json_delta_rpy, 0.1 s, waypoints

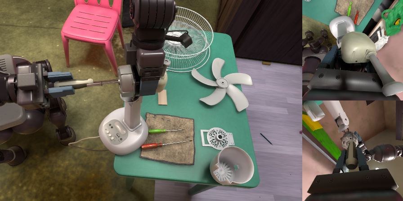R 464 343 1035, 22 97 -4, -94 22 27, 25. L 531 516 1053, 20 -12 -97, 96 -20 22, 74. Camera 788 368 1447, -42 30 -86, 43 90 10

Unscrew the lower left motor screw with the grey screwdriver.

{"right": {"position": {"x": -1.3, "y": -0.1, "z": 0.9}, "rotation": {"roll": -2.5, "pitch": -13.7, "yaw": 0.8}, "grip": 0.00}, "left": {"position": {"x": 0.0, "y": -4.1, "z": 2.0}, "rotation": {"roll": -1.1, "pitch": 0.5, "yaw": 0.3}, "grip": 0.69}}
